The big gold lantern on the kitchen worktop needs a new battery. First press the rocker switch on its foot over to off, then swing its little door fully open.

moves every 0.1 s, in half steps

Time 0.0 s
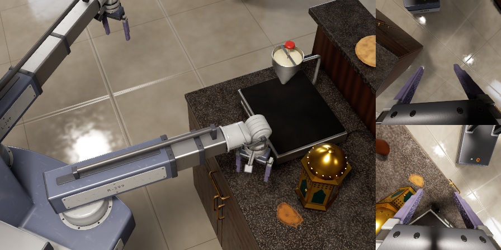C553 R535829445500600500409500541080e511766437 L414829608500600500409500541080e403766585

R498498499500500500460 L498498499
R500498506505504497460
R503498518510508494460
R509496529517514490460
R515492537524520488464
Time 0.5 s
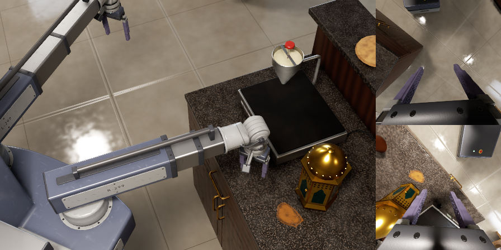C553 R536828449505600508412500548055e510766436 L414829608500600500409500541080e403766585

R520488539527522485500
R525484538526522482500
R528482535526522482500
R531478531526524482500
R534474526524524480500
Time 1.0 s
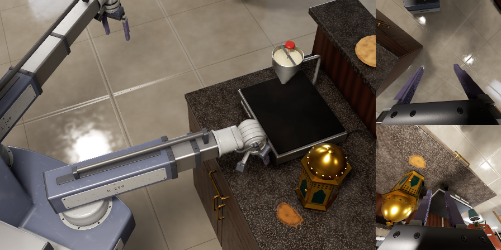C553 R543825458523593527424500565033e505766433 L414829608500600500409500541080e403766585

R538470521523524477500
R539466515523522477500
R541464509523522477500
R541460503521522477500
R542458499520524474500
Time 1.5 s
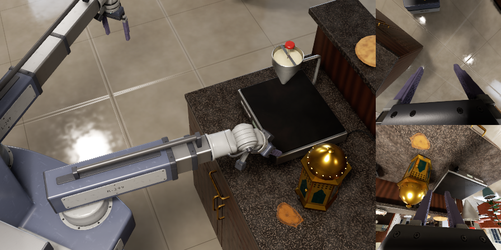C553 R554816461547580537438500578033e501766430 L414829608500600500409500541080e403766585

R541454495518524474500
R541452488518522474500
R538450481516522473500
R537446477516522473500
R536444475514524471500
